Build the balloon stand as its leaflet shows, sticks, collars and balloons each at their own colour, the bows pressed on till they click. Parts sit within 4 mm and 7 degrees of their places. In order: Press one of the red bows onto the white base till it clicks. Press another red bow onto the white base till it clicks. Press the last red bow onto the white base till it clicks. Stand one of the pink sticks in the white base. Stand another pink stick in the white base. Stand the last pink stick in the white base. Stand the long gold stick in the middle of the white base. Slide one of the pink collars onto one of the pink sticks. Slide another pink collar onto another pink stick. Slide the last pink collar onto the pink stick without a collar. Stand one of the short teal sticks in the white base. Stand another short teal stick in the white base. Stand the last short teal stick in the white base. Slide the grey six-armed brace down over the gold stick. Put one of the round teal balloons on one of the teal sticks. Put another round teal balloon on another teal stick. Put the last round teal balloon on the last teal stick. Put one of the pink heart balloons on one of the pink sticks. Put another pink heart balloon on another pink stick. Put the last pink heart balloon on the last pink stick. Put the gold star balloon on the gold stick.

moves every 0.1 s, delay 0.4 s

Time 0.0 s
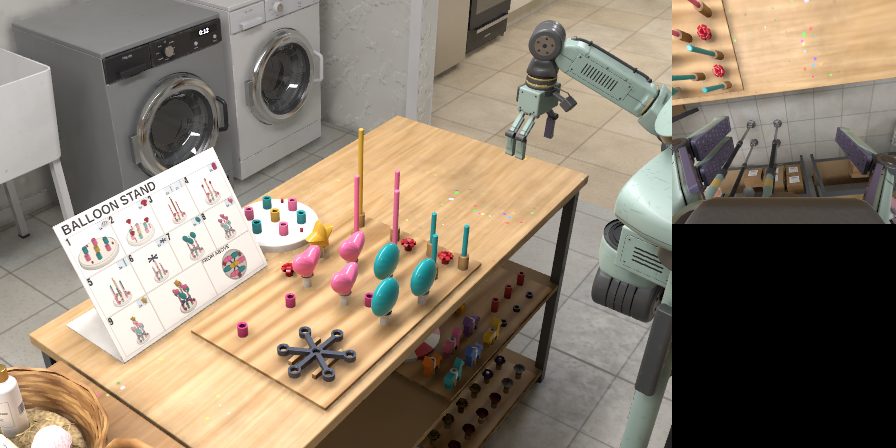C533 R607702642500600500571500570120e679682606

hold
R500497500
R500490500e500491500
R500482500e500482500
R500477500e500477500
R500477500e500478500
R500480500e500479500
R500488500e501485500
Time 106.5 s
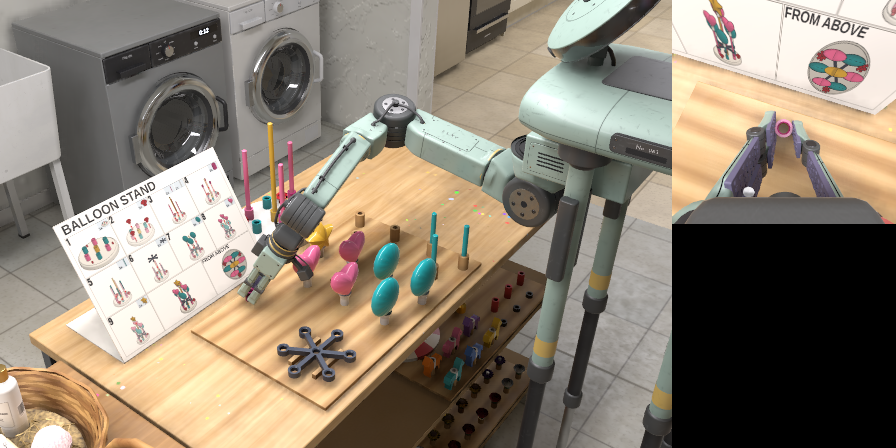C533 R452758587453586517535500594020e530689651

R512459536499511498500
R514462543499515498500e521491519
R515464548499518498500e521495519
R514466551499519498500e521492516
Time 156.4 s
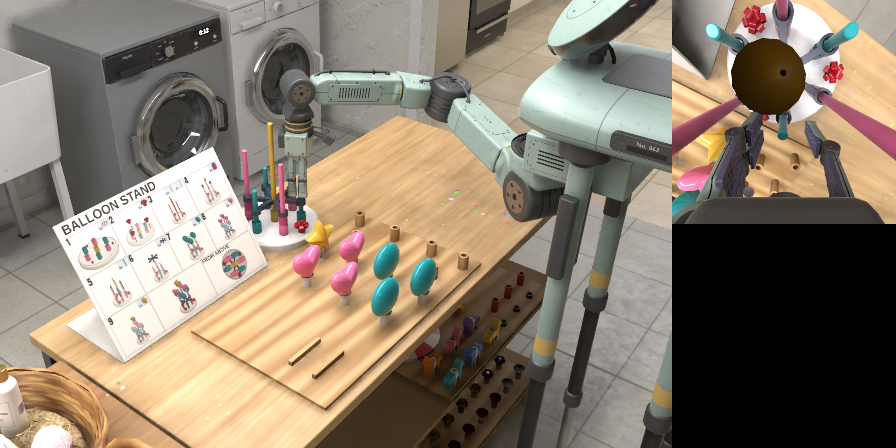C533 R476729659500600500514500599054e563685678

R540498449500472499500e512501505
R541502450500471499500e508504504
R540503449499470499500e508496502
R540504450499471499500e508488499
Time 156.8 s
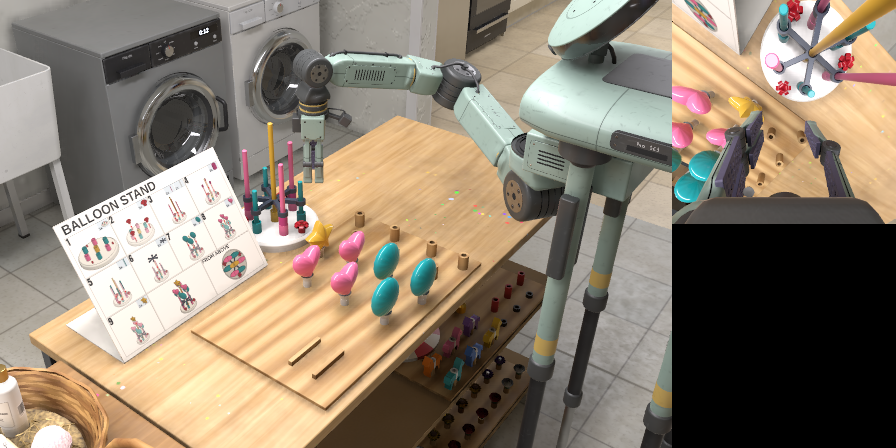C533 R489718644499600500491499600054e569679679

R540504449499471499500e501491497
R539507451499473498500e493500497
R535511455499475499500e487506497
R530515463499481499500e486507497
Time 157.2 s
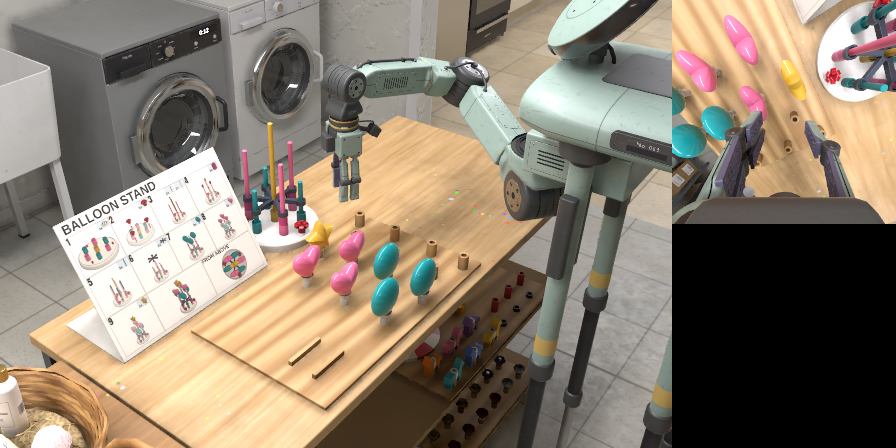C533 R505719623499600501452499588054e573677680

R525519469499487499500e487506497
R517522479499493499500
R509522488
R504517494
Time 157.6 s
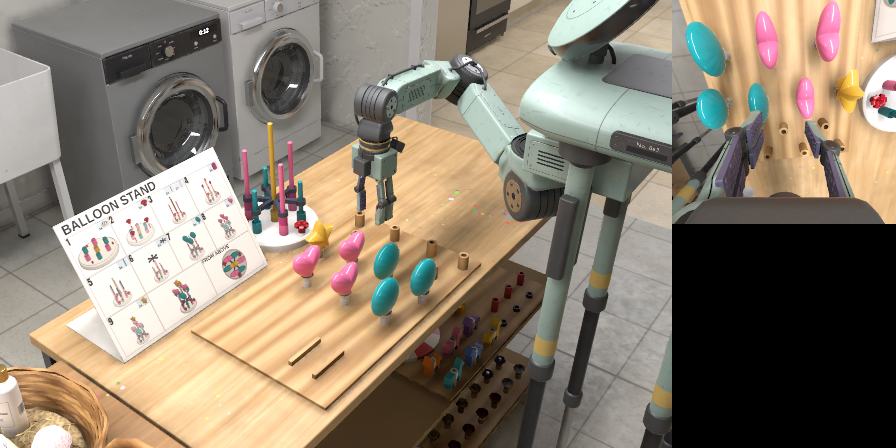C533 R520723605499600501425499566054e569678679

hold
hold
R500500500
hold
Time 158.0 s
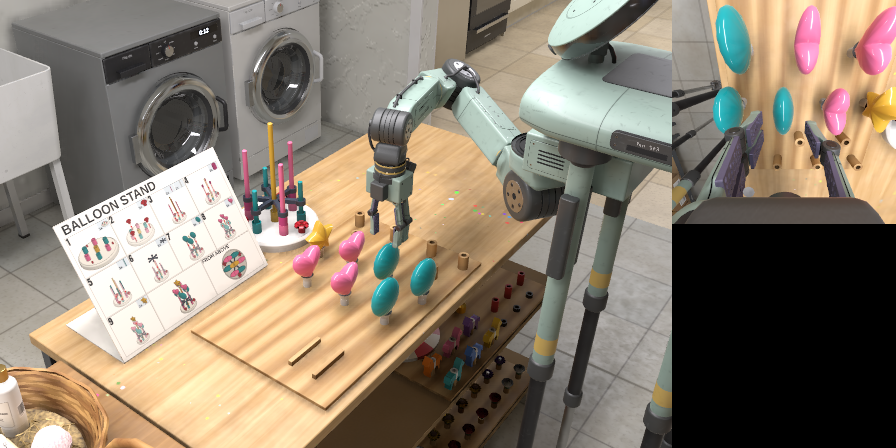C533 R525731599500600500421500561054e566680678

R500509500
R500523500
R499533500
R499533501e498513502
R500527500e499510502
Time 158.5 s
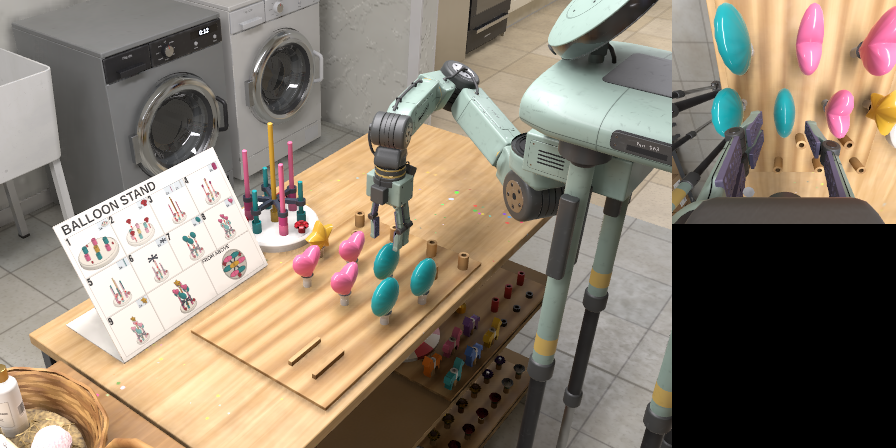C533 R525732599500600500421500562054e566681679

R500519500e499507501
R500511500
R501505500
hold
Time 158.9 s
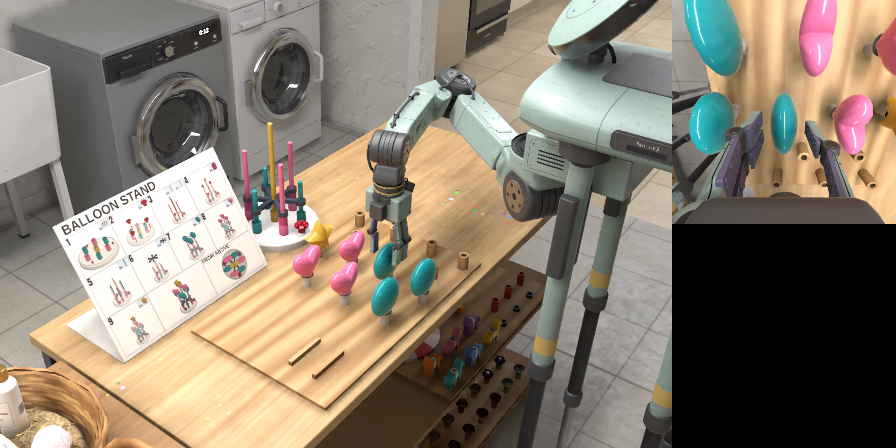C533 R525744599500600500421500562054e565687679

R500500500
hold
hold
R500500500500500500460
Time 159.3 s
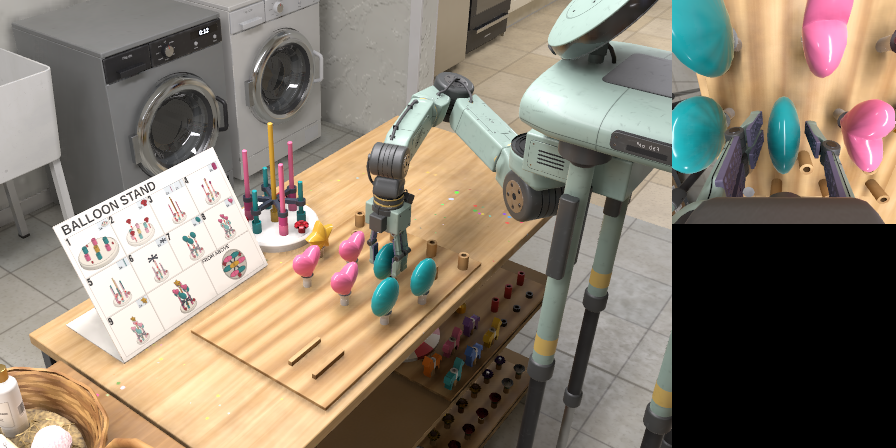C533 R525748599500600500421500561054e565688680

R500500500500500500460
R500500500500500500460
R500500500500500500460
R500500500500500500460
hold
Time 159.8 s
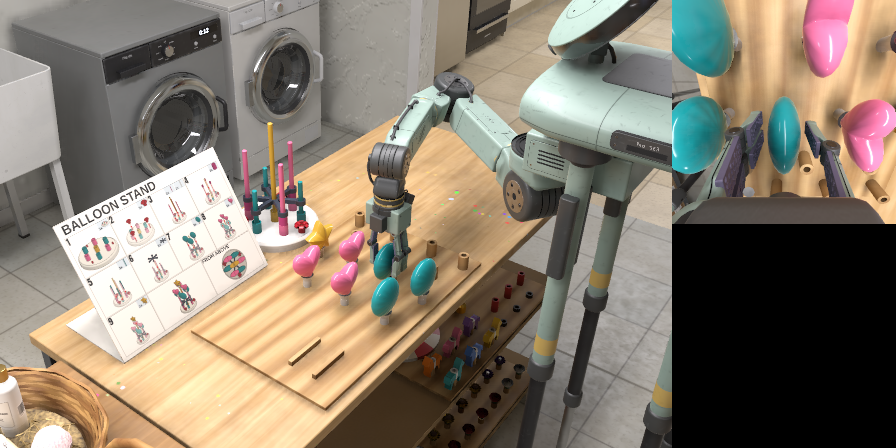C533 R525748599500600500421500561051e565688680

hold
hold
R500498500
R500489500
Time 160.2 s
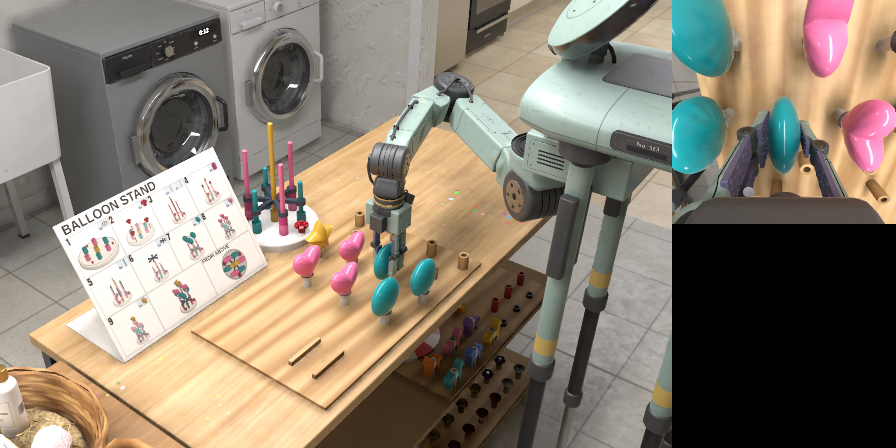C533 R525748599500600500421500561035e565688680

R499477501
R498466502
R495459505e505482497
R487456515e509483499
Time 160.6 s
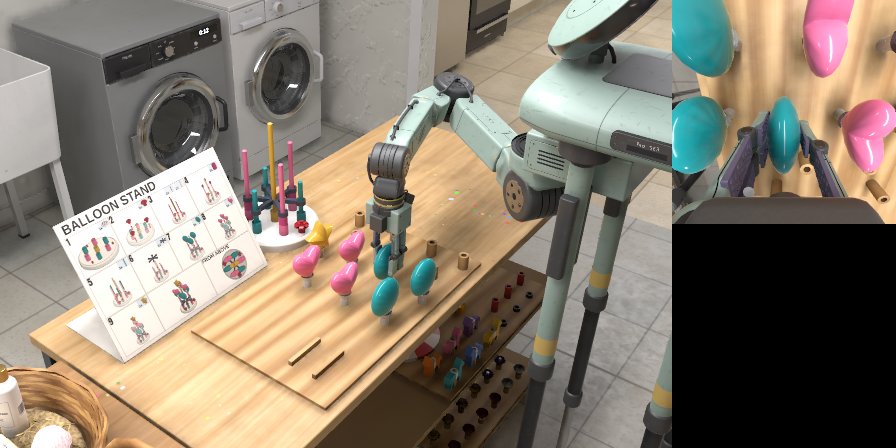C533 R525748599500600500421500561035e565687680

R479455526e510487500
R471458535e509491501
R467463539e505493500
R464466543e502493498
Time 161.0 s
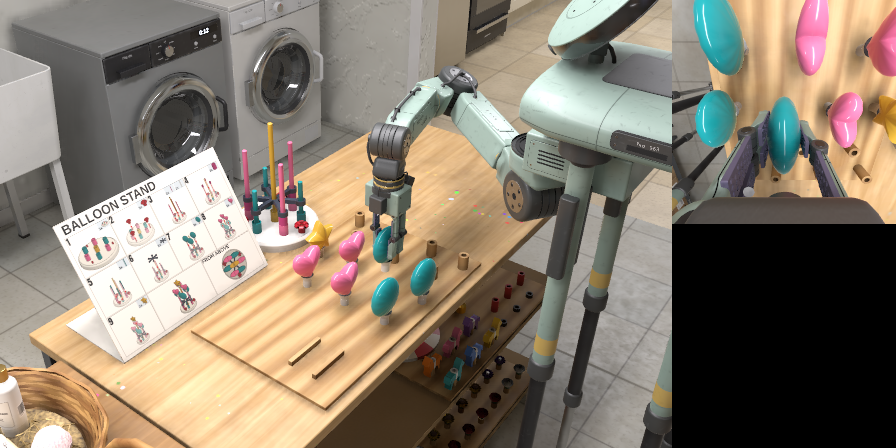C533 R523733600499600500421500561034e568681679

R464469544e504483495
R463470545e503476492
R464470544e497480491
R463470543e489487490
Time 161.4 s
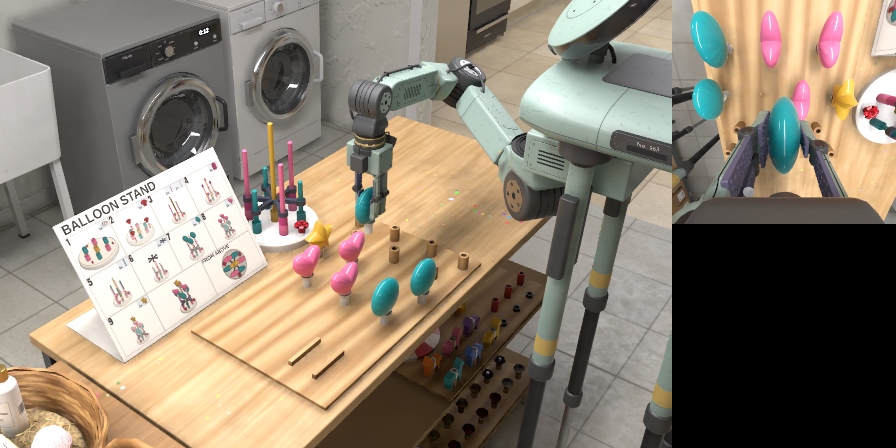C533 R511716614500600499421501561034e570678679

R463471544e484489488
R463471544e481489486
R464470544e477489483
R463471544e473488479
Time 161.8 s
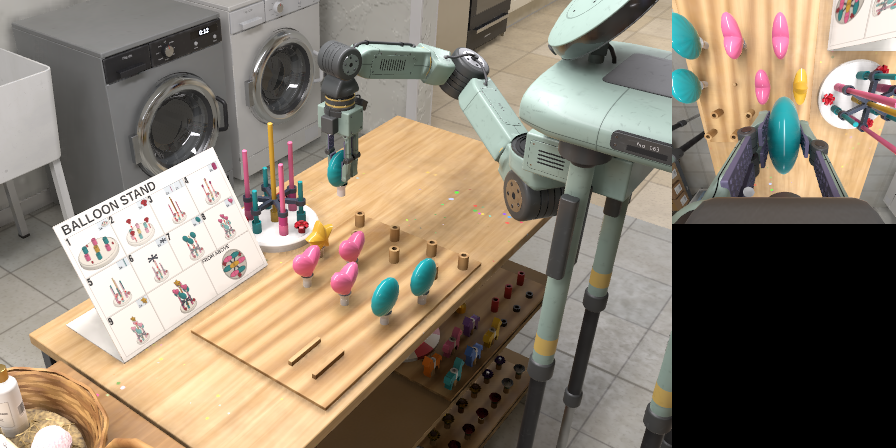C533 R496703633501600499421501561034e569671676

R462472544e468487473
R464480541e468488470
R468488537e468488467
R469498533e467493466
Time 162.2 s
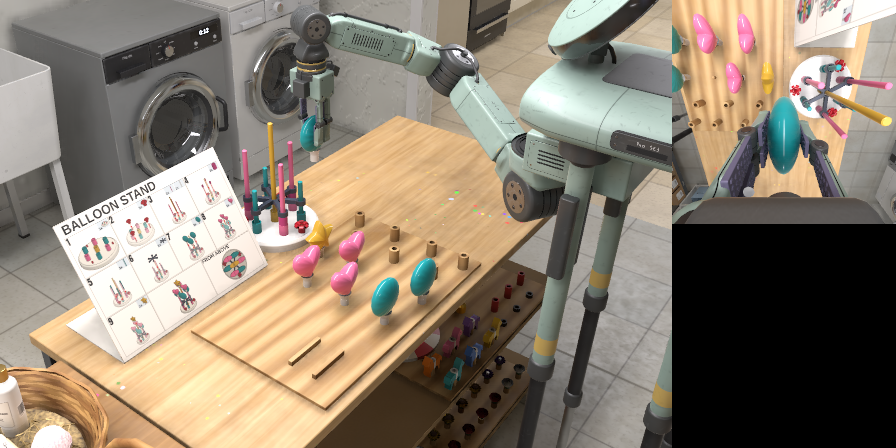C533 R481691650501600499421501561034e559667669

R471517528e471506475
R473537523e478518489
R479548517
R484547510
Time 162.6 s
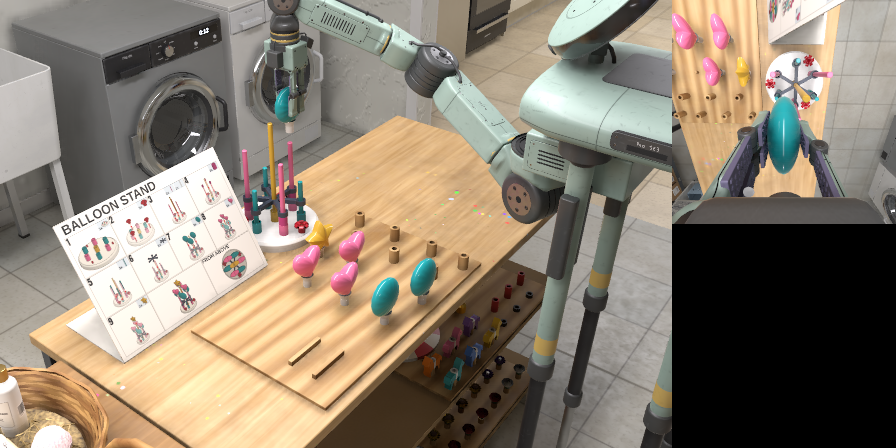C533 R467683666501600498421502561034e545663655

R488543507
R489535505
R492527504
R494519503
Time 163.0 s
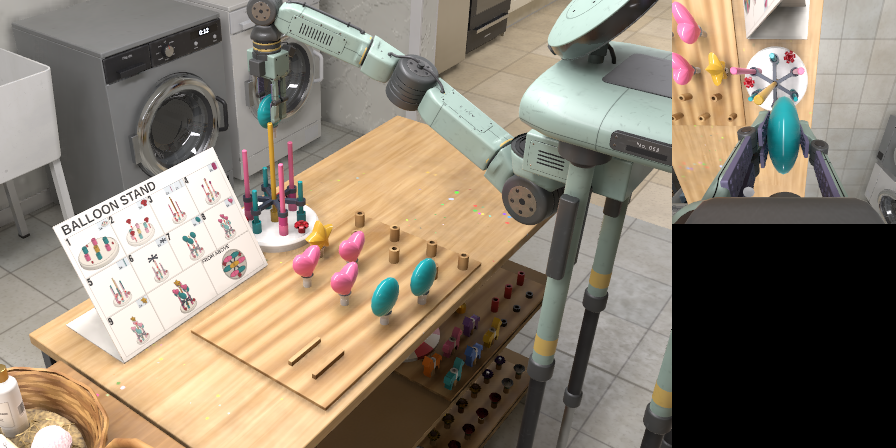C533 R458698675500600499421501562034e539671654

R497510502
hold
hold
R500504501
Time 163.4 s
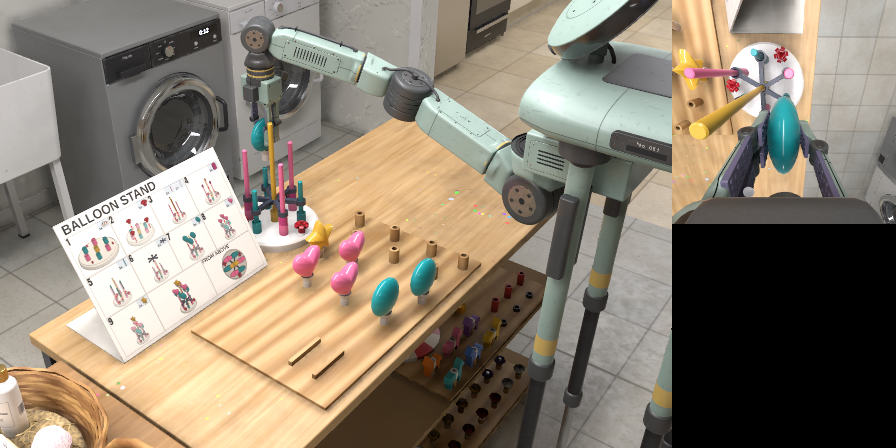C533 R454712676500600500421500561034e538677656

R500508501
R500511501
R500510501e503501504
R500509500
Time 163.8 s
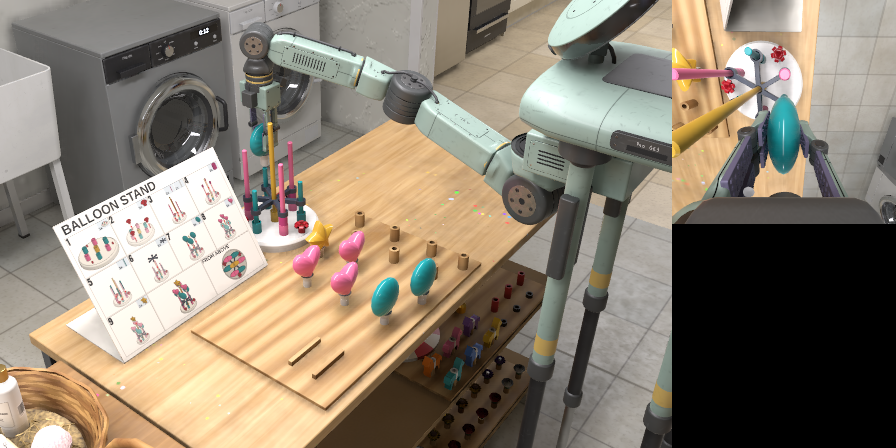C533 R453713677500600500421500562034e538678656

R500508500
R500506500
R500505500
hold
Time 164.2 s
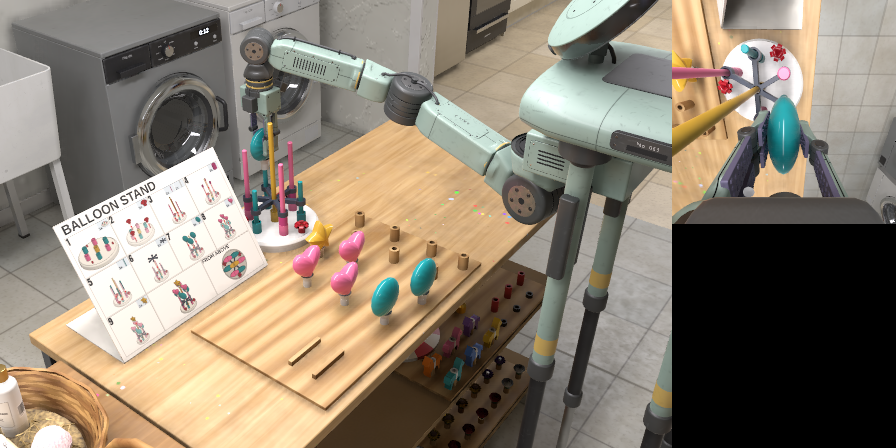C533 R453717677500600500421500562034e539679658

hold
hold
hold
R500501500500500500520
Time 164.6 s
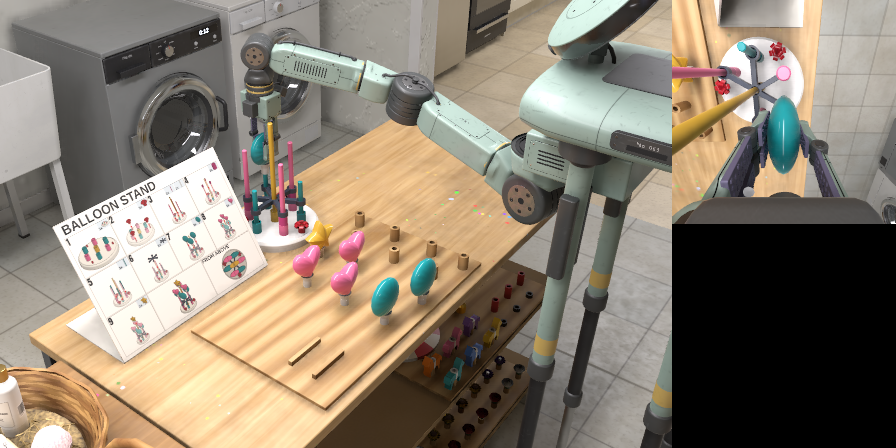C533 R453720677500600500421500561034e539680659

hold
hold
hold
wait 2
R500498500
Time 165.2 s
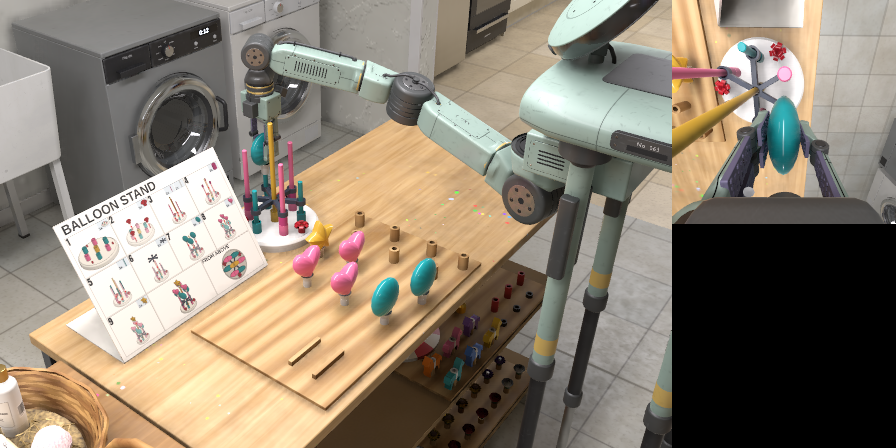C533 R453720677500600500421500561041e539680659

R500489500
R501478500
R504466498
R508458495
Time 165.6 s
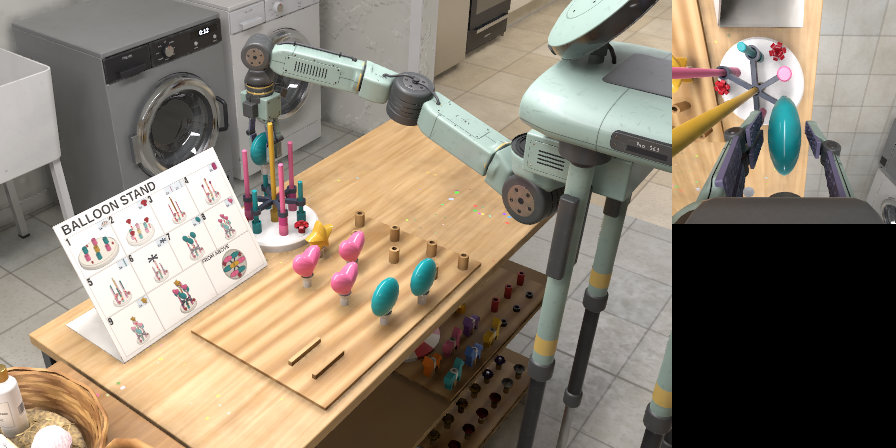C533 R453720677500600500421500561055e539680659

R513450493
R517447490
R524457482e522474507
R531475474e537480523
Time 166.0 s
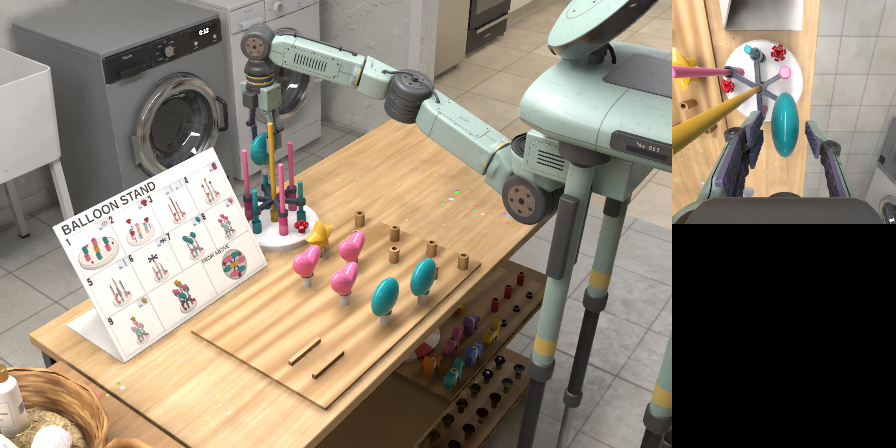C533 R454710677500600500421500561055e538675655

R538491468e546487532
R542503462e546496532
R544512458e545497528
R545516457e540500523
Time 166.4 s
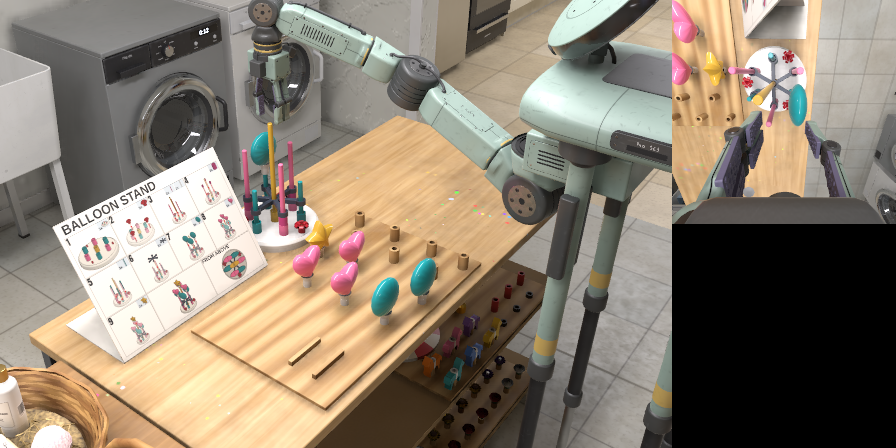C533 R462691671499600500421499561055e547665658

R544517456e535501518
R543518453e530501514
R540518451e523500509
R539518449e517500506
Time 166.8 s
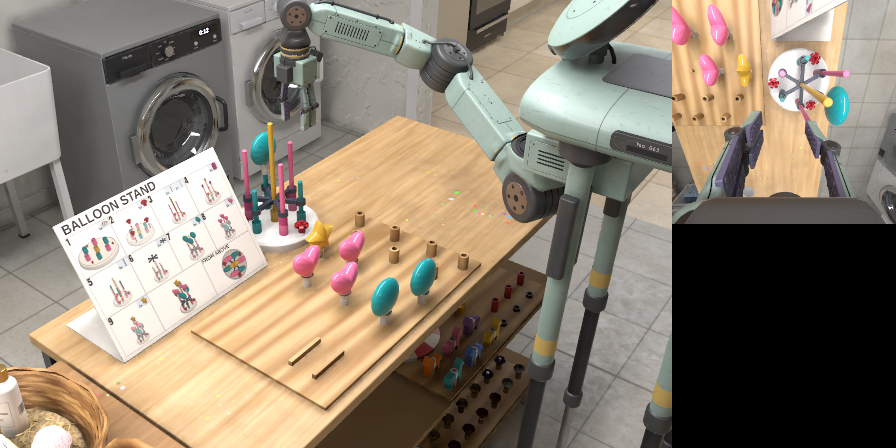C533 R480692655499600502421498562055e565663670

R535518448e503510506
R532518445e494513505
R527518444e489505499
R525517442e480505495
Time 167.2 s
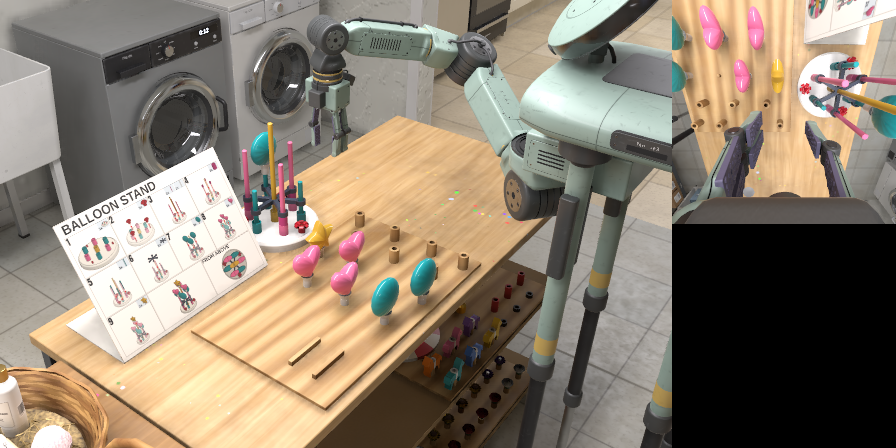C533 R497699636499600501421498561055e576662674

R522517440e470507492
R518518439e460512488
R516518440e456510482
R516520440e457506477
